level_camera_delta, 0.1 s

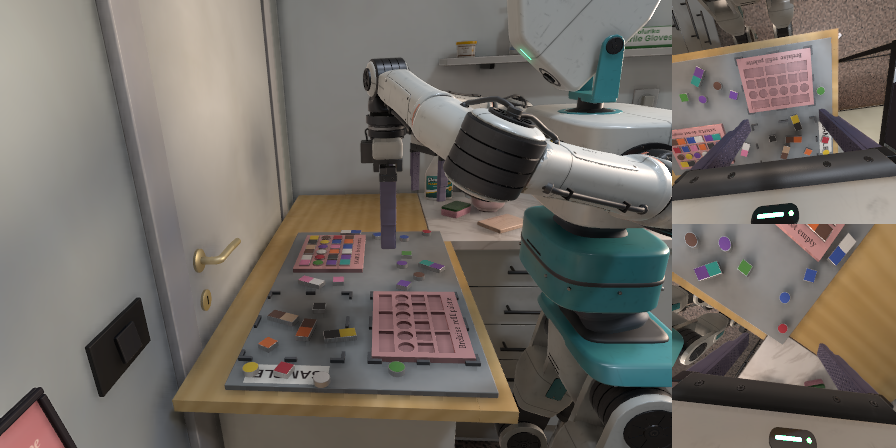R 256 361 1235, 0 100 -1, -37 1 93, 128. L 81 280 737, 0 100 0, -9 0 -100, 128. Base. Camera 509, -2 34 94, 100 5 0

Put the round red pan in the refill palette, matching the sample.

R498505496501495500500 L500499500 B500500500
